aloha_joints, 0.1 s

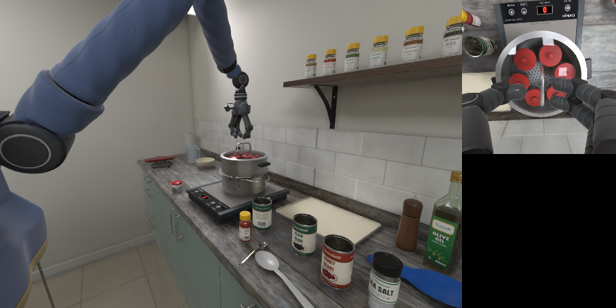R joints 18 138 -47 99 -60 41 79, 316 -913 326, 1 0 -100, 100 7 1, 36, tips 0 -30 159, 15 28 160, -15 28 160. Torso joints 702. Base. Camera -575 -478 468, 90 -38 -22, -40 -92 -3
[0.306, 2.414, -0.822, 1.727, -1.042, 0.717, 1.382, 0.24, 0.000, -0.030, 0.159, 0.015, 0.028, 0.160, -0.015, 0.028, 0.160, 0.702, 0.000, 0.000, 0.000]

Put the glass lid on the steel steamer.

[0.377, 2.406, -0.773, 1.764, -1.154, 0.697, 1.370, 0.24, 0.000, -0.031, 0.158, 0.015, 0.028, 0.160, -0.015, 0.028, 0.160, 0.702, 0.000, 0.000, 0.000]
